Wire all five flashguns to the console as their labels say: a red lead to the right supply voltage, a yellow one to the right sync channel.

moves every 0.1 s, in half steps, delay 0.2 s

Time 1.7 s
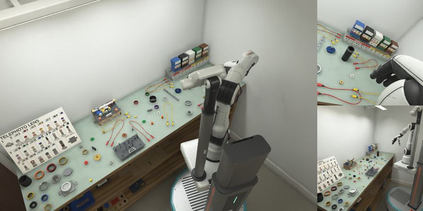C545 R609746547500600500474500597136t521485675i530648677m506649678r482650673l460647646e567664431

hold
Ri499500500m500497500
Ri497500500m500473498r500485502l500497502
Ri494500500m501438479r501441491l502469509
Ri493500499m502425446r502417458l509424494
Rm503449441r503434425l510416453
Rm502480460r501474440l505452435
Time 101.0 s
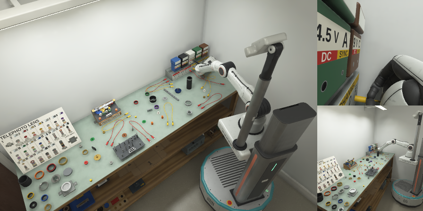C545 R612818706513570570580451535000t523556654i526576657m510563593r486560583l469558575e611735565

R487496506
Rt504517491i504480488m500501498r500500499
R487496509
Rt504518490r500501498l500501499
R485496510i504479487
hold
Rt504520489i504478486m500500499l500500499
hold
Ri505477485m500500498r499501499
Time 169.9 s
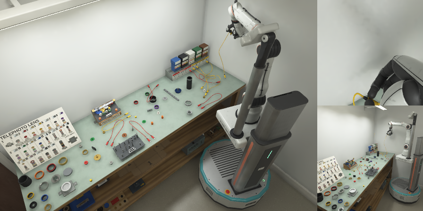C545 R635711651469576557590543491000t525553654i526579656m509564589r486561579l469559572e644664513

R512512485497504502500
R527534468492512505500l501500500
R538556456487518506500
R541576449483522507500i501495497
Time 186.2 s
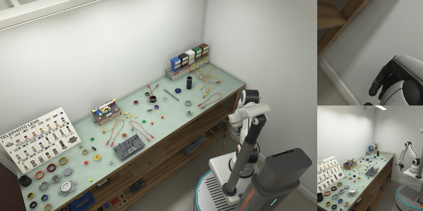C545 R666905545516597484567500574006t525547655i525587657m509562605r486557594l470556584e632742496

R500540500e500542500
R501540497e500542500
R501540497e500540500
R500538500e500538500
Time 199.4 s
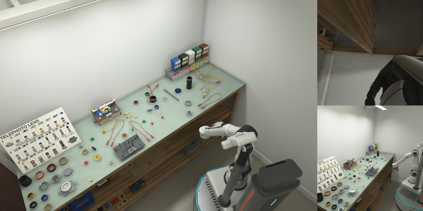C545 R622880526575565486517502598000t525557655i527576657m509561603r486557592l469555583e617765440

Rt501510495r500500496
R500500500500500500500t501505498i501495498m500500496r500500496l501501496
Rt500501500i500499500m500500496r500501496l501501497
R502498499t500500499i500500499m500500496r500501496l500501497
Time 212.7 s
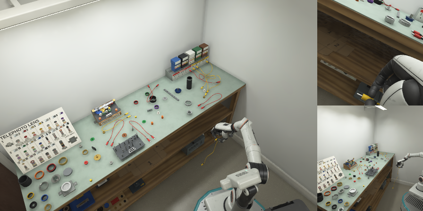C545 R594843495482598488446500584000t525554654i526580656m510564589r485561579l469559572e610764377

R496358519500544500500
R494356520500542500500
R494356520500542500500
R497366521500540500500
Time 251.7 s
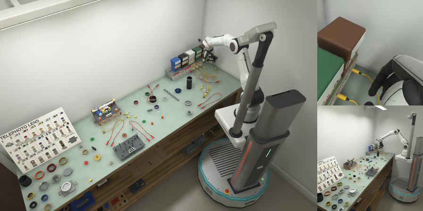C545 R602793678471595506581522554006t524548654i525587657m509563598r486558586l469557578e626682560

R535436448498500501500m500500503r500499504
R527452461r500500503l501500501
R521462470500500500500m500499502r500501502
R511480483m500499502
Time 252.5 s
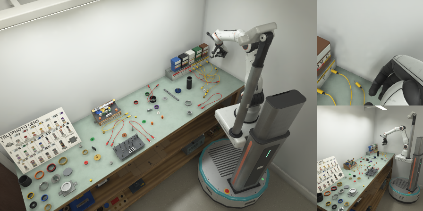C545 R612774663470595506581522555005t524547654i525587657m509562605r486557593l470556584e633671543

B498505500
B494514500
B489525500
B485536500
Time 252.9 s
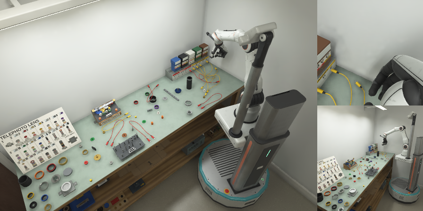C545 R611774662470595506581522555005t524547654i525587657m509562605r486557593l470556584e631671541

B482544499
B480551499
B478555500
B476559500
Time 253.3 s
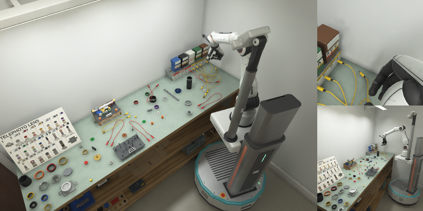C545 R597774651470595506581522555005t524547654i525587657m509562605r486557593l470556584e615671529

B475560500
B476560499
B477558499
B478553500
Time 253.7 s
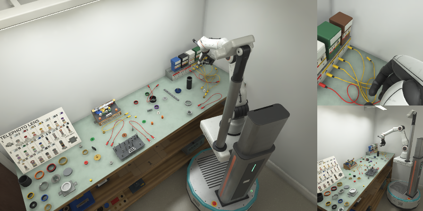C545 R575774634470595506581522555005t524547654i525587657m509562605r486557593l470556584e593671512

B480547500
B483541500
B487532500
B491523500
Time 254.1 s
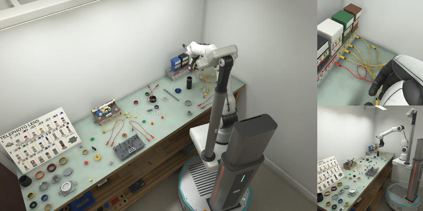C545 R554774617470595506581522554005t524547654i525587657m509562605r486557593l470556584e575671498

B495513500
hold
hold
hold
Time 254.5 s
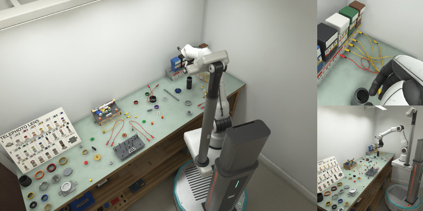C545 R548774613470595506581522554005t524547654i525587657m509562605r486557593l470556584e569671493

hold
hold
R510508482
R519518466498498501500
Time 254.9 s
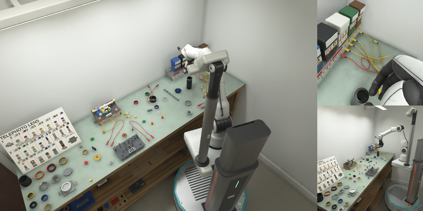C545 R548774613470595506581522554005t524547654i525587657m509562605r486557593l470556584e569671493

R526526456491486501500
R528530455481470500500
R528534455477460501500
R526530459476454504500
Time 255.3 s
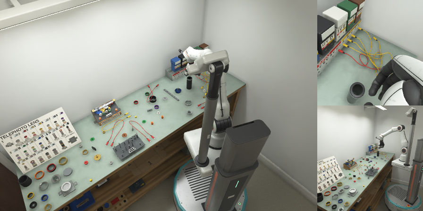C545 R553780604470595495574527561005t524547654i525587657m509562605r486557593l470556584e572670490

R524528460478450507500
R524526463482448509500
R520526465486448512500
R520526465490448514500
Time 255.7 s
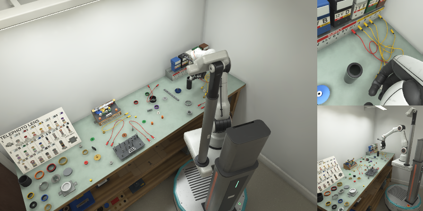C545 R558787594472591469546541579005t524547654i525587657m509562605r486557593l470556584e575671492

R520524465495450515500
R519522464498450516500
R518522462503450515500
R519522464507450517500
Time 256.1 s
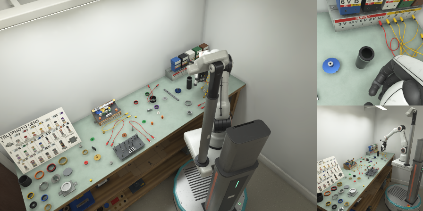C545 R562792587477587456513547587005t524547654i525587657m509562605r486557593l470556584e579671495

R518520462509452518500
R520520461514454517500
R520522458518456517500
R520522458520460516500
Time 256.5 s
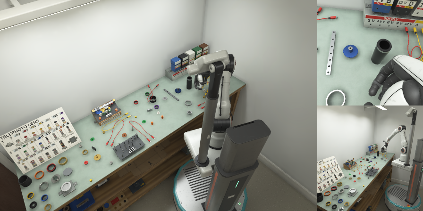C545 R566797579484587454474542587005t524547654i525587657m509562605r486557593l470556584e582671494

R521524455523462516500
R521524452524464515500
R524528449528468513500
R525532447528474510500
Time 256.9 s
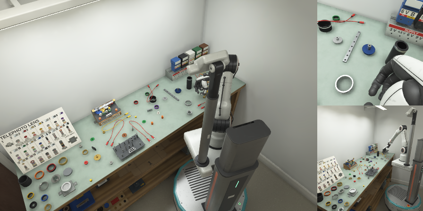C545 R570802571487592464444523580005t524547654i525587657m509562605r486557593l470556584e586670491

R525538447524478508500
R524540453520484506500
R515542468512490504500
R507538486
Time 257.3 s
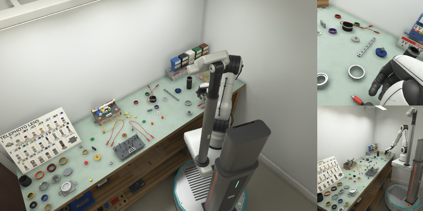C545 R575810560485597481429503570005t524547654i525587657m509562605r486557593l470556584e590670489

R501524494
hold
hold
hold
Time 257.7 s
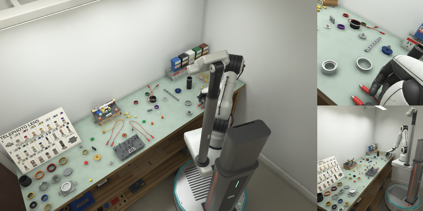C545 R576817558484597484427499568005t524547654i525587657m509562605r486557593l470556584e592672493

R492510488500498500500
R483522478500496500500
R485526481
R493520490
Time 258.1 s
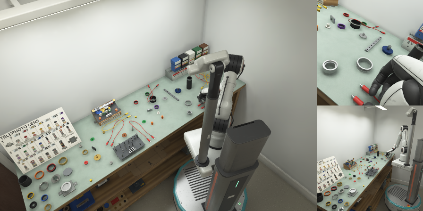C545 R575819555485597484426500567005t524547654i525587657m509562605r486557593l470556584e592672494

R502514489
R507508486
R511506483
R511508483
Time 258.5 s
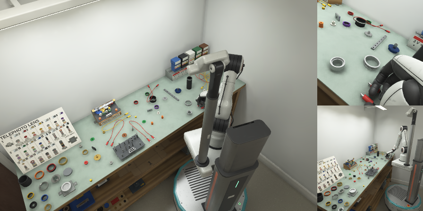C545 R574822553485597484426499567005t524547654i525586657m509562605r486557593l470556584e593673495

R508508490499500498500i499500500
R502508496
hold
Ri499502501
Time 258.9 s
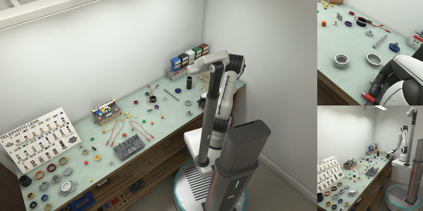C545 R576823551484598485426499567005t524547654i525586656m509562605r486557593l470556584e594673495

R500504500
hold
hold
hold
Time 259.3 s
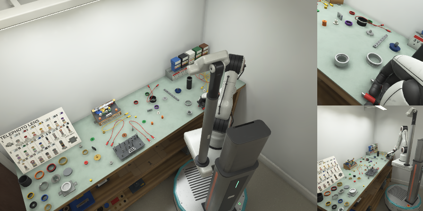C545 R576824551485598484426499567005t524547654i525586656m509562606r486557593l470556584e594673495

Rt500499501
Rt500500501i500499501
Rt500504501i501495501
Ri501495500
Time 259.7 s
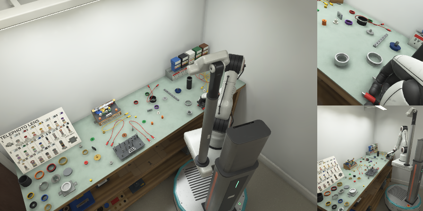C545 R576824551485598484426500567005t524547654i525586656m509562606r486557593l470556584e594673495

Rt500504500i501495500
Rt500503500i500495500
Ri499500500
Rt500501499i500498498m500500499
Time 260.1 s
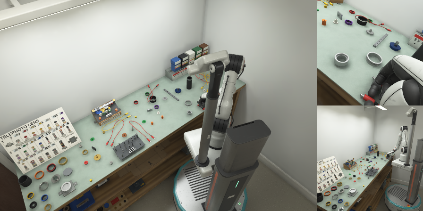C545 R576824551485598484426500567000t525551654i526581657m509562606r486557593l470556584e594673495

Rt500505497i501494496m500500496r500501496l500501497
Rt501508495i502490494m500499495r500500496l501500496
Ri502491496m500500495r500500496l501501496
Rt502509496i502491496m500500495r500500496l501501496
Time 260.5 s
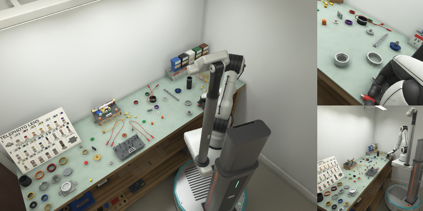C545 R576824551485598484426500567000t524552654i526579656m509562603r486558591l470556582e594673495

Rm500500496r500500496
Ri501491496m500500496r500501496l500501497
Rt501510496m500500496r500501496l500501497
R502484499m500500496r499501496l500501497
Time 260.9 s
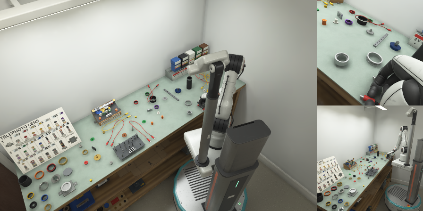C545 R576824551485598484426500567000t525553653i527578656m509562597r486557586l470557578e594673495

R502464499i502491496m500500496r499501497l500501497
R504442507503502498500
R508428519506506494500i502490495m500501498r500502498l500501498
R514412532507510493500
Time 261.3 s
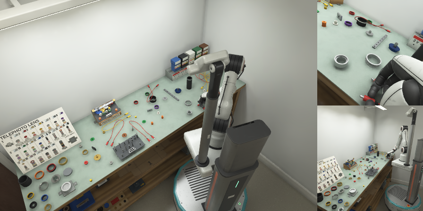C545 R576817552486598485426499567000t524553654i527578656m509562591r486559581l469559574e591670489

R519400540509514492500m500502498r500502499
R522394545509516492500
R524394547507518493500
R524394551506522494500
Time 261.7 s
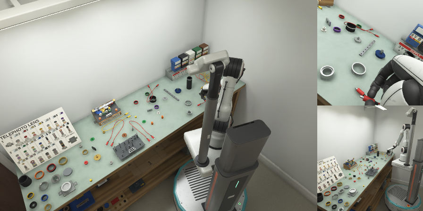C545 R580799559490599492432499573000t524553654i527578656m509564589r486560580l469560572e584665471

R524396551506524494500
R526396550504526495500
R525398548503528498500
R524398551504530499500
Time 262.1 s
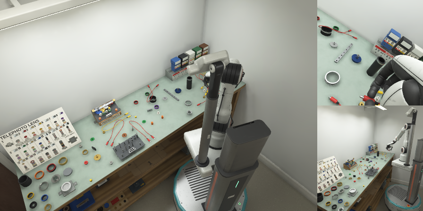C545 R587773572495600498448499585000t524553654i527578656m509564589r486561580l469560572e579664461

R522398552504530499500
R516398557504530502500
R509400561505532504500
R498408566504530507500
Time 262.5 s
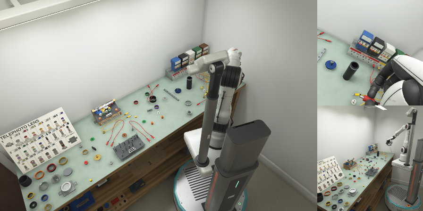C545 R591753582494600502466497594000t524553654i527578656m509564589r486561580l469560572e578664458

R486412574505530508500
R473422580504528509500
R461430583505526511500
R451442585506526513500
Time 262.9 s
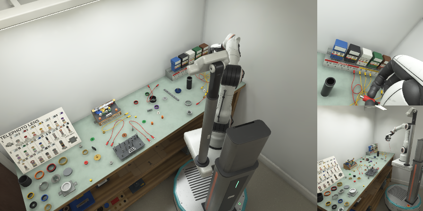C545 R590733598489599506489493599000t524553654i527578656m509564589r486561580l469560572e580664464

R443450585504526514500
R437458582505526516500
R432462583507526517500
R430472582507526517500
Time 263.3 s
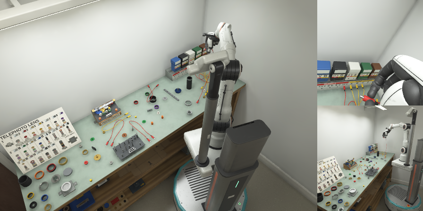C545 R577719620480597511513491599000t524553654i527578656m509564589r486561580l469560572e580666476

R425484583505526518500
R421512573502526518500
R422542563498526518500t503510496
R433572539494526516500
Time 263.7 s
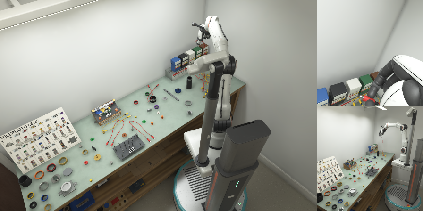C545 R563715636472594517531492595000t524553654i527578656m509564589r486561580l469560572e577670491

R446596516488526515500
R458610494486528512500
R469614482485530510500
R473610477486528507500
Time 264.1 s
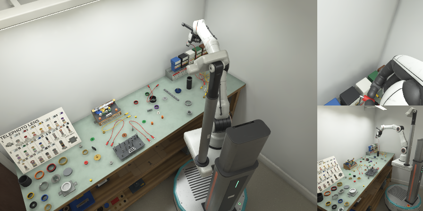C545 R549732644464592517549503587000t525553654i527578656m509564589r486561580l469560572e573674500

R477610477484526505500
R475614476485524503500
R475612476487524502500
R475612476488522500500r499501499
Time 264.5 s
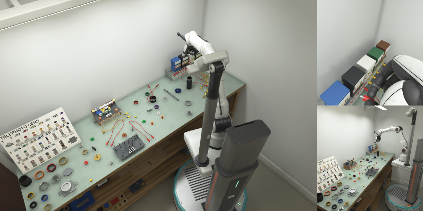C545 R542757639463592514566516574000t525553654i527578656m509564589r486561580l469560572e569677504

R475610480490518499500i501491496
R478598485492516498500
R481580489493512497500t502506497i501494497
R484560498496506498500t502505498
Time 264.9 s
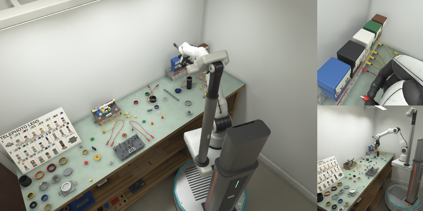C545 R536782635464593512576522561000t525553654i526578657m509564589r485561579l469560572e563682510

R487544506
R494524506t501507497
R499506503
Ri501493496
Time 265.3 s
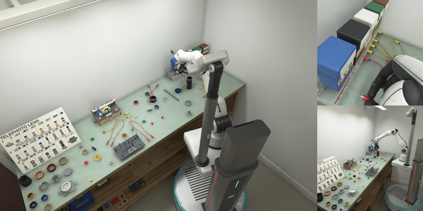C545 R533794636466593511579522557000t525552654i526578657m509564589r485561579l469560572e560686515

hold
hold
R501498497
hold
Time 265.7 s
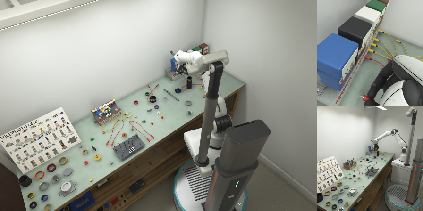C545 R533795636466593511579522557000t525553654i526578656m509564589r485561579l469560572e560687515

hold
R502498499
hold
hold
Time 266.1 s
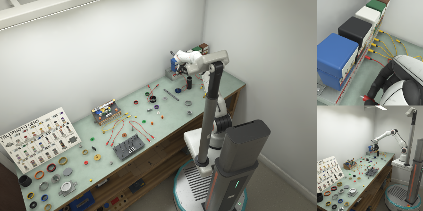C545 R533795636466593511579522557000t525553654i526578656m509564589r485561579l469560572e560687515

hold
hold
R490500514492504496500
R479502530485508491500
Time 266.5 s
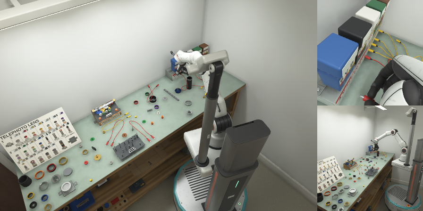C545 R533795636466593511579522557000t525553654i526578656m509564589r485561579l469560572e560687515

R475506531487504492500t502508497i502492496
R479512526t502509496i502491495
R487524516t502510495i502490494
R494540509
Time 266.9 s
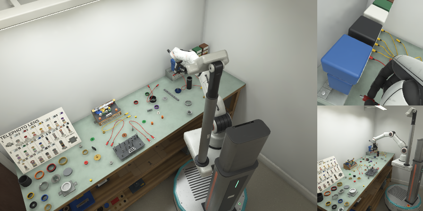C545 R529796642471596504582523553000t525553654i527578657m509564589r485561579l469560572e555697524

R498552504t502511496
R501558502i502490495
R500558500
R500554500
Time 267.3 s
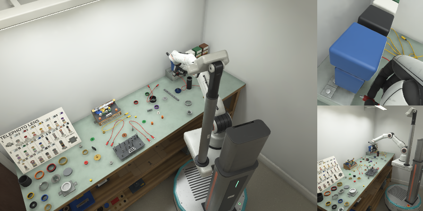C545 R527808644471596504582523553000t525553654i527578656m509564589r485561579l469560572e554702528

R500542500
R502528499
R502512499
R500502500
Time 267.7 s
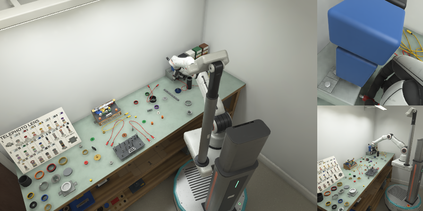C545 R527818644471595505582523553000t525553654i527578657m509564589r485561579l469560572e553706530

R498496504
R494498506
R496498508
R496498508
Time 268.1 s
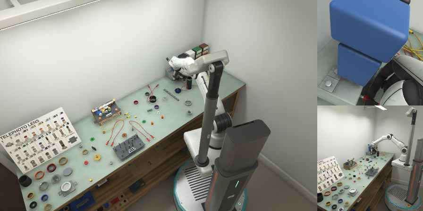C545 R526818645471595505582523553000t525553654i527578657m509564589r485561579l469560572e553707531

R496498505
R495496503
R497496502
hold
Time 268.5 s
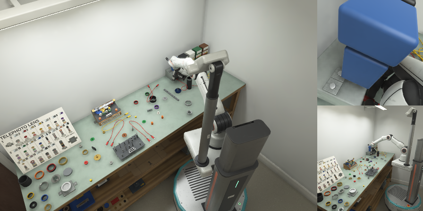C545 R526818646471595505582523553000t525554654i527579657m509564589r485561579l469560572e552709532

hold
hold
R497496502t503516492i502484491m500500501r500500501l501499501
Rt504521488i503479487
R495498503500500500500
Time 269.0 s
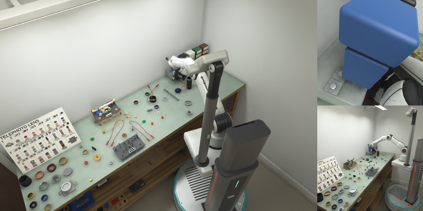C545 R526818646470595505582523553000t525554654i527578657m509564589r485561579l469560572e552709532

R494496506t505522488i505479487r500500499l500500499
R493496507
R490496507m500500499
R491496508
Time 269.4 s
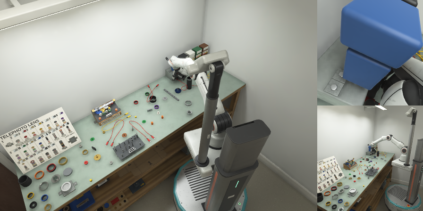C545 R525818647470595505582523553000t523554654i526578656m509564590r486561580l469559572e552710532

R493496507
R492496505
R492494505
R492494505
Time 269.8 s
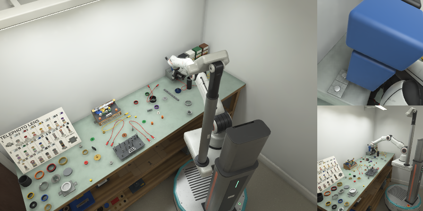C545 R525818648471595505582523553000t523554654i526578656m509564589r486561579l468559572e551711533

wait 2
R497494499
R501494494
hold
R499496496t504516492i503483491
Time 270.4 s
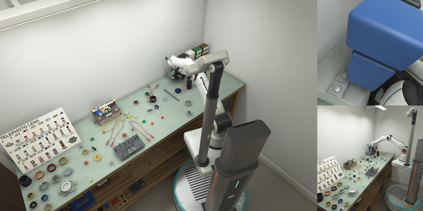C545 R525818648470595505582523553000t524554654i526578656m509564589r486561579l468559572e552710532

R499496498t501506497i501494497
R496496501t499499500i498500500
Rt498498500i495501499
R499494498t500498500i499501499
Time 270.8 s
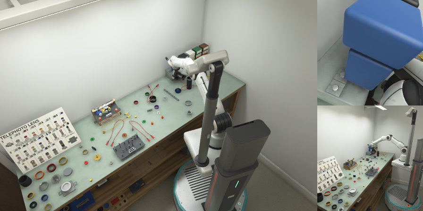C545 R525818647470595505582523553000t525554655i529579657m509564589r486561579l468559572e552710532

R506478491t500498500i499501499
R513458487
R512430485504500499500
R508414483506500498500t500498500i499503500m500498507r500497504l500499502
